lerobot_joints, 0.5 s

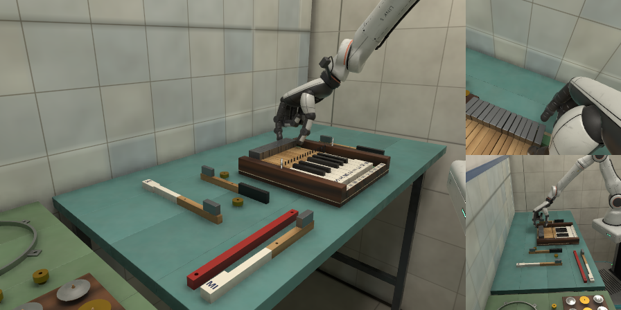R joints 36 21 117 60 31 -75, 594 -222 78, 9 33 -94, 93 -35 -3, 33, tips 21 28 177, 21 104 178, 9 62 103, -14 57 91, -30 55 81. Torso joints 486. Base. Camera 346 758 350, 39 -86 -31, -91 -41 -1
{"j1.pos": 36.4, "j2.pos": 20.6, "j3.pos": 116.5, "j4.pos": 60.0, "j5.pos": 31.3, "j6.pos": -75.0, "grip.pos": 24, "thumb_x.pos": 21.5, "thumb_y.pos": 28.4, "thumb_z.pos": 176.8, "index_x.pos": 21.3, "index_y.pos": 104.0, "index_z.pos": 178.5, "middle_x.pos": 9.1, "middle_y.pos": 61.8, "middle_z.pos": 103.2, "ring_x.pos": -13.7, "ring_y.pos": 57.3, "ring_z.pos": 91.0, "little_x.pos": -30.5, "little_y.pos": 55.2, "little_z.pos": 80.6, "t1.pos": 486.0, "forward.pos": 0.0, "left.pos": 0.0, "turn_left.pos": 0.0}

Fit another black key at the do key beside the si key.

{"j1.pos": 26.1, "j2.pos": 18.2, "j3.pos": 115.2, "j4.pos": 57.7, "j5.pos": 27.3, "j6.pos": -61.4, "grip.pos": 32, "thumb_x.pos": 21.7, "thumb_y.pos": 20.9, "thumb_z.pos": 177.0, "index_x.pos": 21.5, "index_y.pos": 111.1, "index_z.pos": 178.5, "middle_x.pos": 8.3, "middle_y.pos": 61.4, "middle_z.pos": 105.4, "ring_x.pos": -13.7, "ring_y.pos": 57.3, "ring_z.pos": 94.0, "little_x.pos": -29.5, "little_y.pos": 55.2, "little_z.pos": 83.7, "t1.pos": 485.9, "forward.pos": 0.0, "left.pos": 0.2, "turn_left.pos": 0.0}
